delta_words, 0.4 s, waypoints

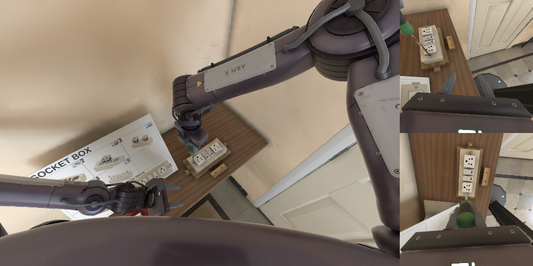R -28 564 312, 0 100 0, 73 0 -68, 29. L -78 659 155, 64 74 21, 27 4 -96, 49. Base. Head 4 57. Camera 771, 0 84 55, 100 0 0

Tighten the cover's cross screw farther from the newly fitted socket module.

R down 5 near 1 cw 37 close 29 L right 0 B500500500
